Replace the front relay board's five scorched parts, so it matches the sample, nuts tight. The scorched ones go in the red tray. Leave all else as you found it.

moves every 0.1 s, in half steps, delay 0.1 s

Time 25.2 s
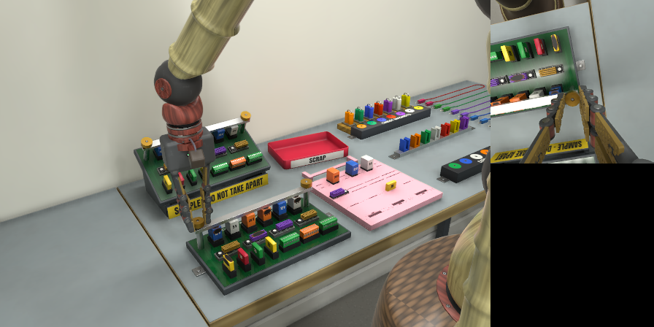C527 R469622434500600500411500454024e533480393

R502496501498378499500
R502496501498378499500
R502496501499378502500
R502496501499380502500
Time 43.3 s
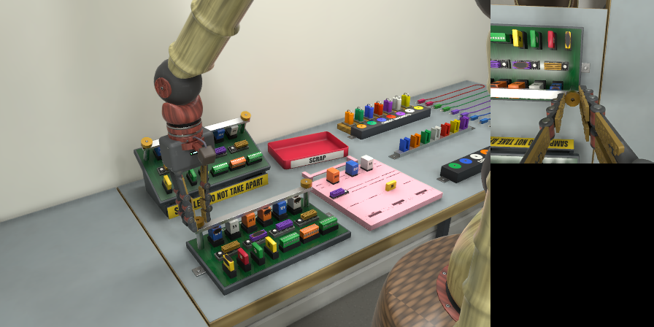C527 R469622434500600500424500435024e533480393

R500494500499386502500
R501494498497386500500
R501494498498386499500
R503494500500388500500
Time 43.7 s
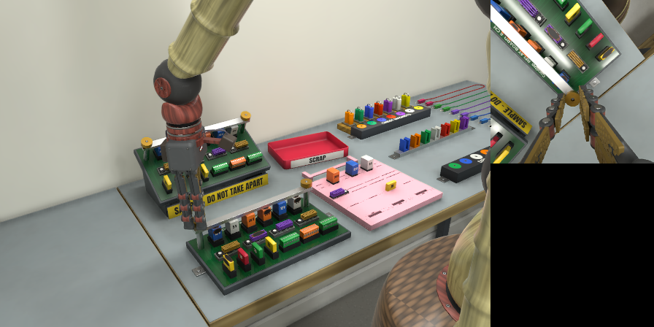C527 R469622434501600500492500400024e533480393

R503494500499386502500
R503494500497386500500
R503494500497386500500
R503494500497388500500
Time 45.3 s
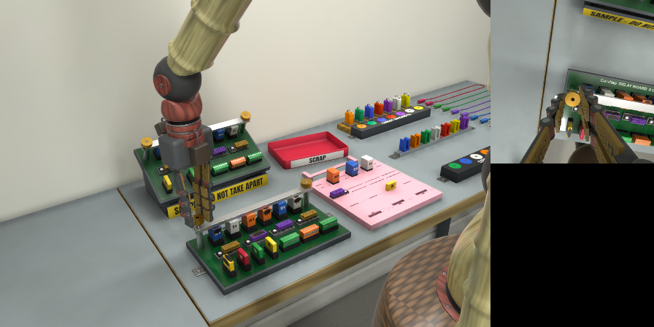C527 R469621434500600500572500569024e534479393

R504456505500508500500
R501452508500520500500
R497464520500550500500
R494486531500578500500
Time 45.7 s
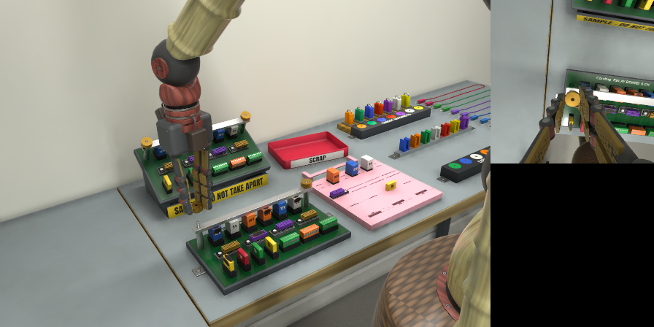C527 R469613436500600500578500563024e536477391

R495504532500596500500
R495508529503602500500
R497512523503602500500
R498512522502602501500
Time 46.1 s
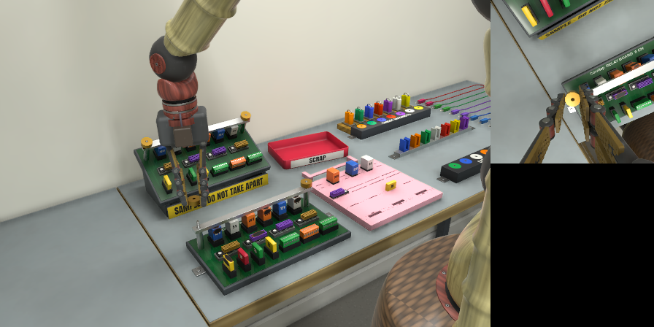C527 R467614442501600500600499501024e535478394

R500516520502602501500
R500518520500604500500
R496520518500602500500
R496520518502602501500
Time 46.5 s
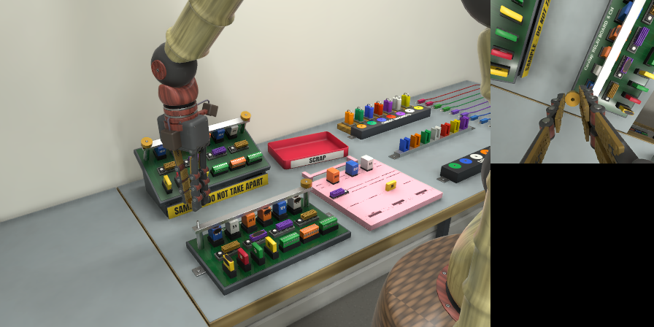C527 R466618446500600500577500436024e532481398

R499522514503602500500
R500522513503604500500
R501524511500604500500
R501524511502602501500
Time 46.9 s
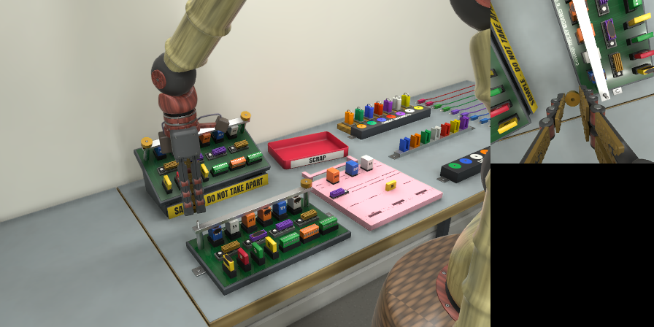C527 R465623449501600500516500401024e530485401

R500524510502602501500
R499524507502602501500
R501528506500604500500
R501532506500598500500
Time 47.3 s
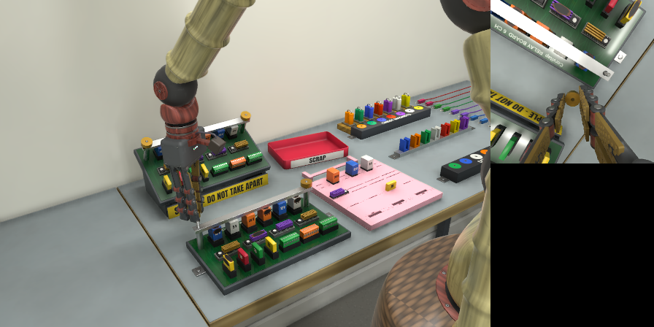C527 R465629451500600500448500415024e527488404

R502542504500576500500
R503546502502548501500
R503536500502524501500
R503520500
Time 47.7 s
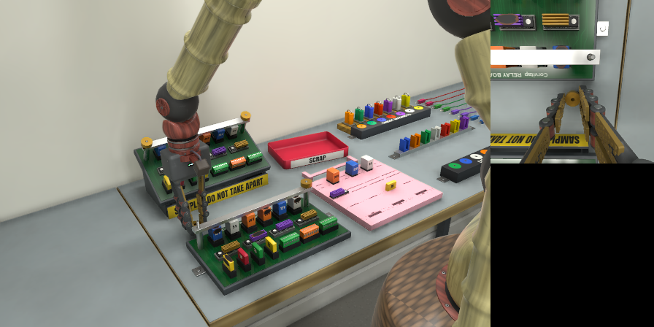C527 R465638452501600500415500448024e524493407

R501504498
hold
hold
R503496500
hold
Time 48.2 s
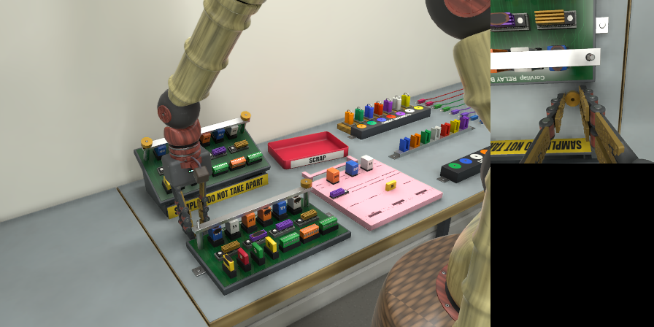C527 R465640452500600500414500449024e523495407

R503496500500500500510
hold
hold
hold
hold
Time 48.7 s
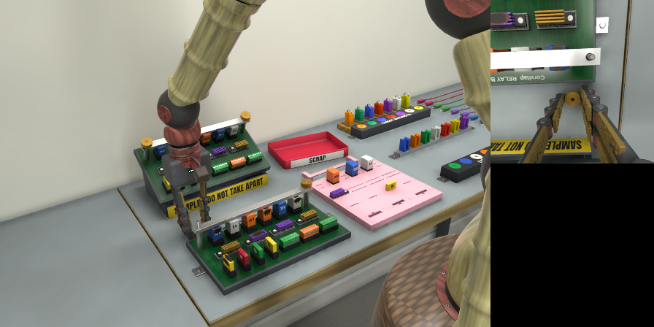C527 R465640452500600500414500449029e523495407

hold
R504486501500502500500
R507464501500504500500
R519440505500520500500
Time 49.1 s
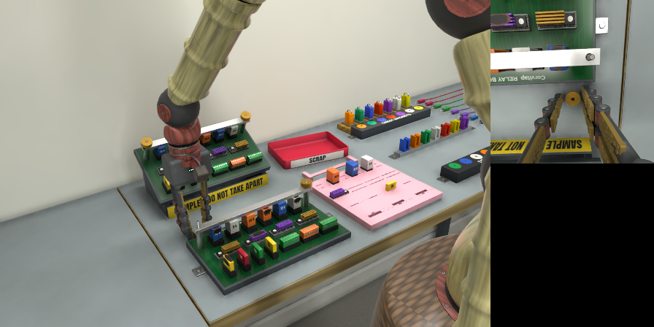C527 R465639452500600500414500450034e523495407

R539422508500546500500
R557422511500572500500
R563432516500590500500
R566446516500598500500
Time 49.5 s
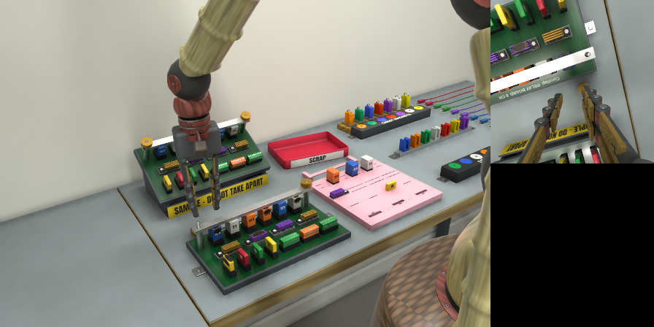C527 R473625454500600500401500483034e531486404

R568456517500600500500
R570460517500600500500
R572464518498600499500
R575466518500600497500
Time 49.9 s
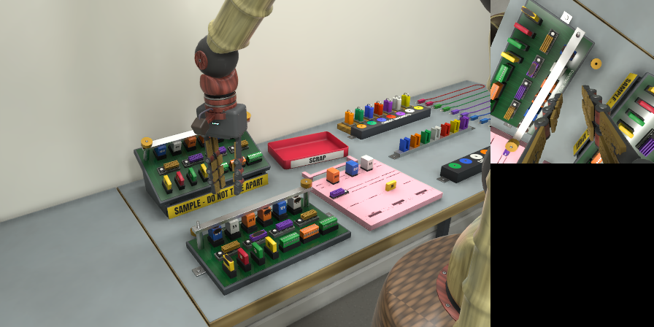C527 R486616458499600500413499550034e542479402

R576470519500600497500
R576474519501600498500
R578478520501600498500
R579480519501600498500
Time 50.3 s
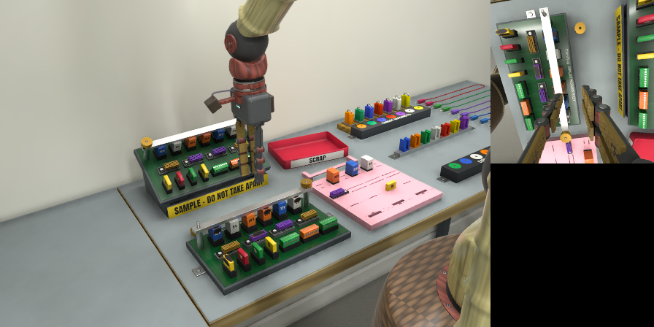C527 R501611462499600500466500594034e551474400

R579484519500600500500
R581490520500598500500
R588498520500592497500
R582510521500574497500
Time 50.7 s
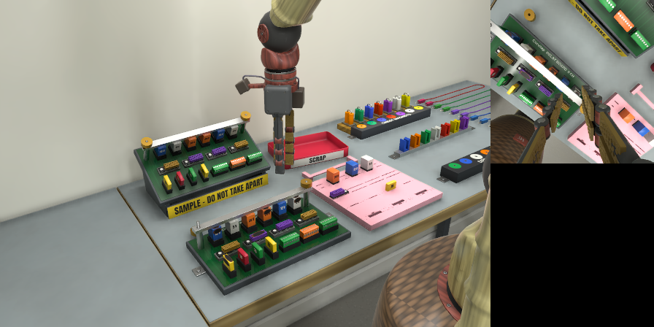C527 R517609466499600500533501594034e559471399

R566524516501548498500
R543540510501524498500
R520552503
R506552499
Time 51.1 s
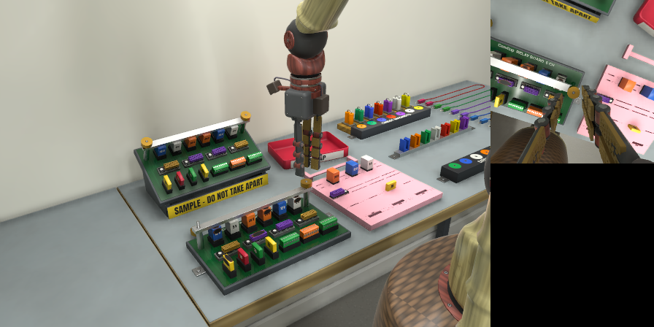C527 R528615469500600500560500580034e563472402

R501538498
R500520500
hold
hold
